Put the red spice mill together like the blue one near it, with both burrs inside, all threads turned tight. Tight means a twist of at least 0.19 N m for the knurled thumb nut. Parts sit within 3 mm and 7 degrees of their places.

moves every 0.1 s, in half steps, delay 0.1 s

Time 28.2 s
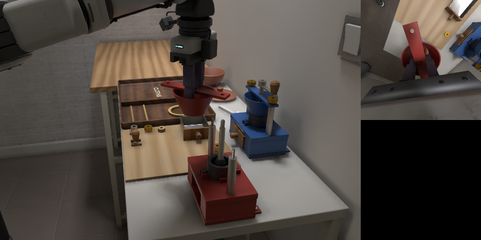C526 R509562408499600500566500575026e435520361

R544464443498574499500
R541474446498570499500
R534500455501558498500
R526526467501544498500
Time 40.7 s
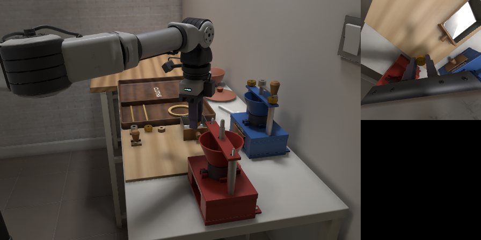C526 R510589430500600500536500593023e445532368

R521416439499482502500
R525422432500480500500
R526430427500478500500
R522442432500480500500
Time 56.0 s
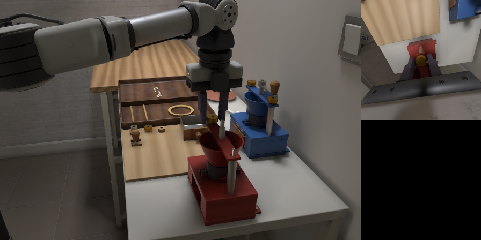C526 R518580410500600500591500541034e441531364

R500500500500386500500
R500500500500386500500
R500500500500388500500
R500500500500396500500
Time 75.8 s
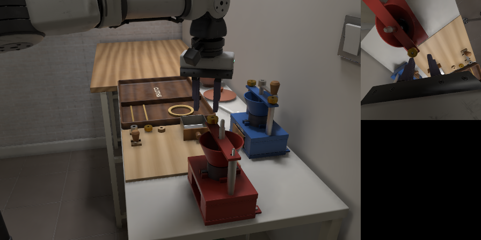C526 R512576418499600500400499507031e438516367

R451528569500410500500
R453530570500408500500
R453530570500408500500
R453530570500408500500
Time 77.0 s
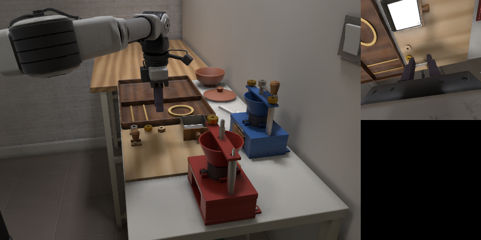C526 R482595461500600500533500405031e449530378

R462558557499424502500
R469562545500442500500
R479556527500464500500
R490544512500482500500
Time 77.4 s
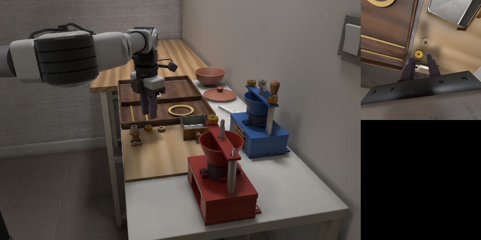C526 R475607471500600500570500428031e453537384

R497526503
hold
hold
hold
hold
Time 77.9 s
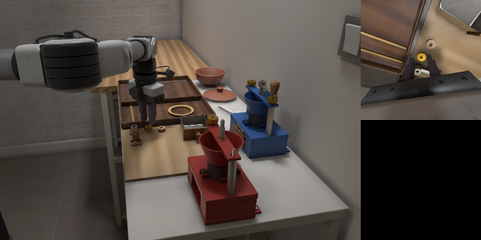C526 R475610471500600500571500430031e453539385

R500514497
R498526496
R498532496
R498528499
R500518500
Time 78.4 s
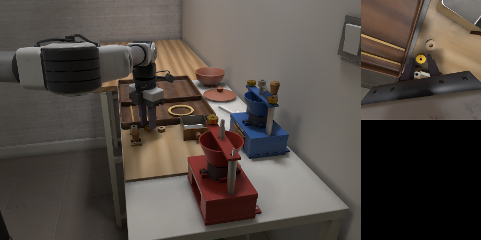C526 R475615471500600500571500430031e453541385

hold
hold
R500500500503500500469
hold
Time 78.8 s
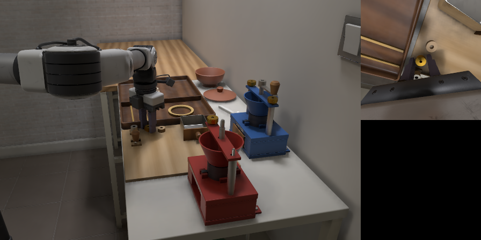C526 R475617471500600500571500430031e453542384

R500500500500500500500
hold
hold
hold
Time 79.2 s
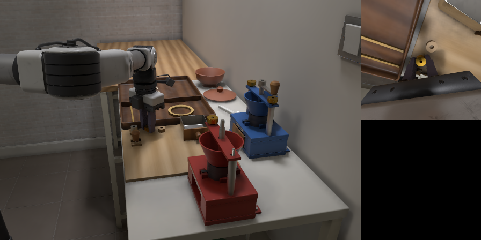C526 R475617471500600500571500430024e453542384

R501478498
R502454494500496500500
R512432476500486500500
R522424456500476500500
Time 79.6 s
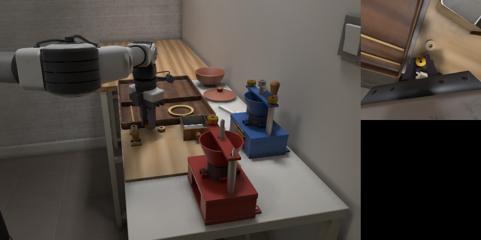C526 R475611470500600500573500431024e452538382

R532432438500466500500
R536444431499462502500
R539456428499460502500
R539460428500460500500
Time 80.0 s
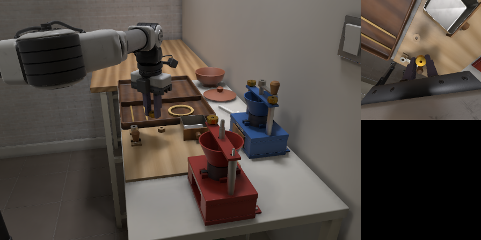C526 R482598457500600500587500451024e447532373

R537464426500460500500
R537464426500460500500
R539464428500458500500
R539464428498458499500
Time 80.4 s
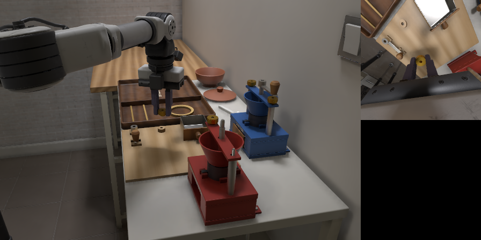C526 R490590442500600501598501478024e441531364

R537464429497460500500
R537464429499460502500
R539464428500460500500
R537464426500460500500
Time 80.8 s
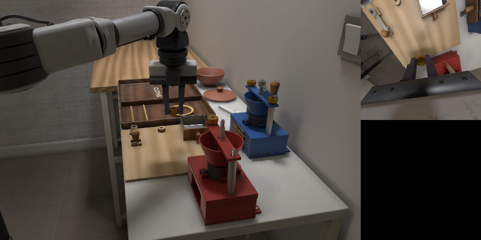C526 R498583427499600500600501507024e438529360

R537464426500458500500
R537464429500458500500
R537464429498460499500
R539464428498460499500
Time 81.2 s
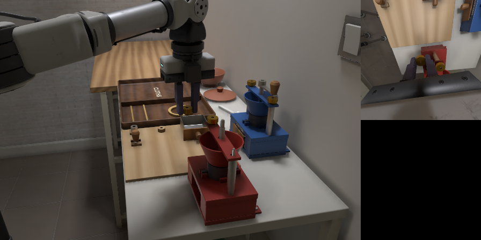C526 R506575412499600501593501536024e435528357

R537464426500460500500
R539464428500458500500
R537466429498458499500
R537468429498458499500
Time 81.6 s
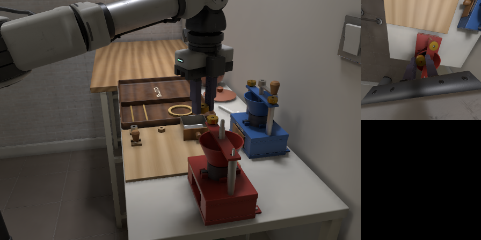C526 R514568397499600501579500561024e435526358

R536476428500460500500
R537486429500460500500
R535508435497464500500
R529526445498468499500
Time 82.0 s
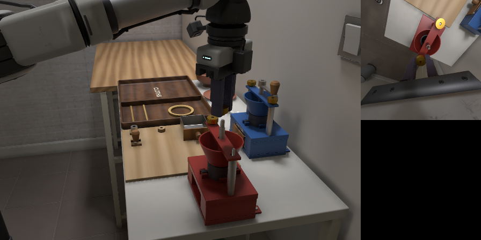C526 R521563383499600501559500581024e437526361

R519538466498480499500
R507538485500492500500
R501526498
R500512500
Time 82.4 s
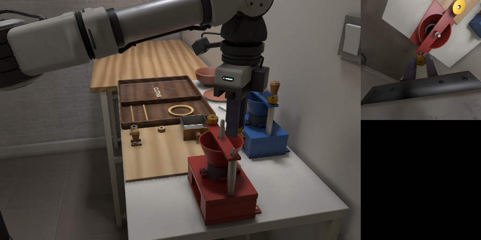C526 R525571377499600500549500587024e438529360

R500504500
hold
hold
hold
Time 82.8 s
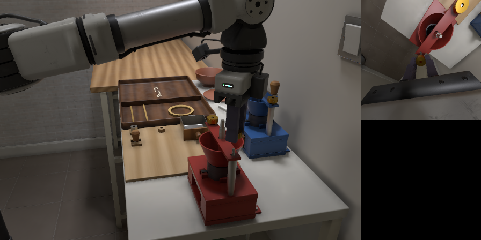C526 R525572377499600500549500587024e438530360

hold
R500512500
R500526500
R498530499500498500500
R500526500
R500522500
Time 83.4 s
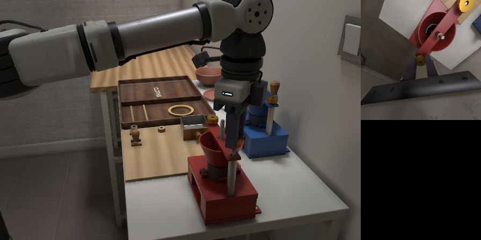C526 R524576377499600500548500588024e438532359

R500520500
R498512499
hold
hold
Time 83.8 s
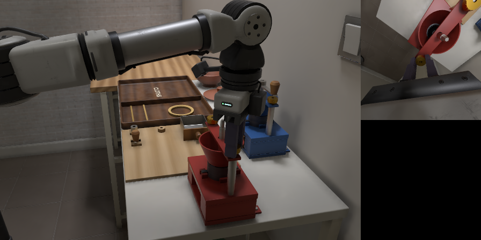C526 R525580376499600500548500588024e438533359

R499502502500544500500
R499502502500590500500
R499502502500612500500
R499502502499612502500
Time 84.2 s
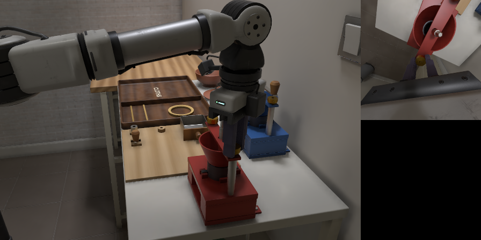C526 R524580376499600500578501562024e437533358

R499502502497612500500
R499502502498612499500e500504497
R499500502500612500500
R500500500500614500500
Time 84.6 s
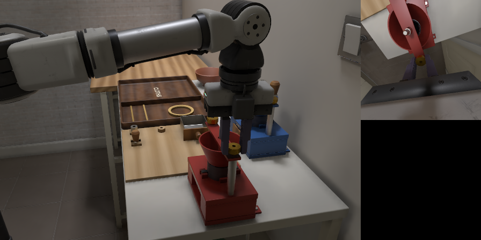C526 R524580376499600500599501488024e437533358

R500500500500614500500
R500500500500612500500
R500500500500612500500
R500500500498612499500
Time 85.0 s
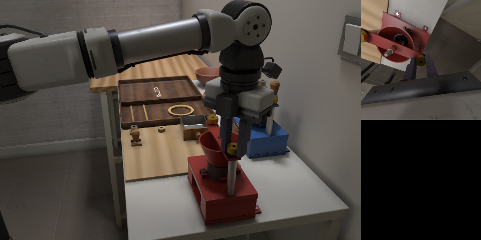C526 R524580376499600500560501420024e437532359

R500500500498612499500
R500500500498610499500
R500500500498610499500
R500500500497612500500
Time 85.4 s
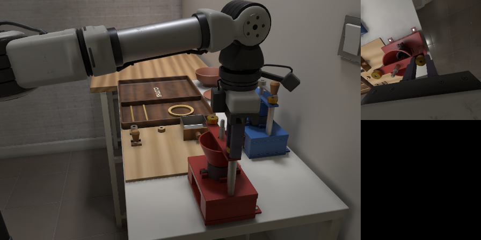C526 R524580377499600500486500401024e437531358

R500500500497612500500
R500500500497612500500
R500500500497612500500
R500500500497612500500
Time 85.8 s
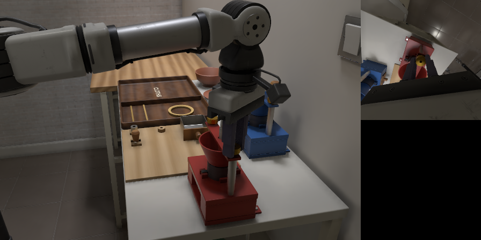C526 R524580377499600500419499441024e437530359

R500500500497612500500
R500500500497612500500
R500500500500612500500
R500500500500612500500
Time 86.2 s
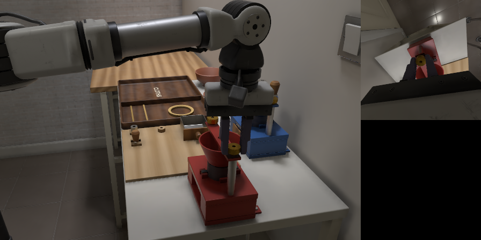C526 R524580377499600499402499517024e437528359

R500498500500612500500
R500500500501604498510
R500500500500568500500
R498498499500528500500
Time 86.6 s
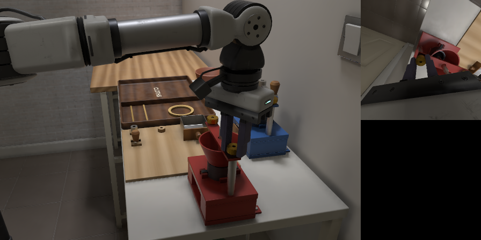C526 R524580377499600500440499580024e437527360

hold
hold
hold
hold
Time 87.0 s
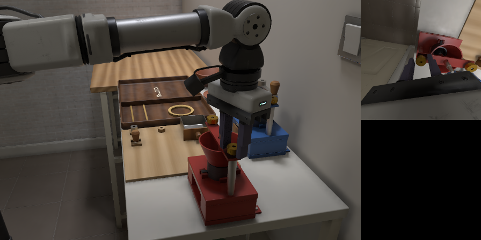C526 R524580376499600500444499583034e437526359

R502502501500456500500
R502502501500412500500
R500502500500392500500e503516497
R498500499500390500500
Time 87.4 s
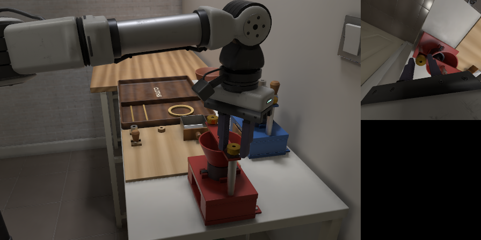C526 R524580377499600500412499547034e437528359

R500500500500390500500
R500500500500390500500
R500500500500392500500
R500500500502392501500
